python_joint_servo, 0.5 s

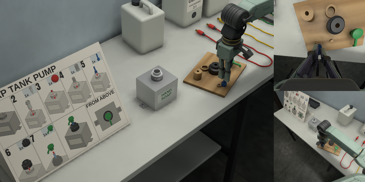R joints 38 102 -78 123 -73 93 -99, 576 166 64, 0 0 -100, 9 -100 0, 6. Torso joints 578. Camera -77 1159 1001, 57 -49 -66, -66 -75 -2
arm.servo_j([0.670, 1.787, -1.362, 2.151, -1.273, 1.625, -1.724])
arm.gripper.move(0.006)
torso.move(0.578)

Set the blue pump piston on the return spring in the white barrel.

arm.servo_j([0.657, 1.822, -1.305, 2.108, -1.215, 1.664, -1.735])
arm.gripper.move(0.004)
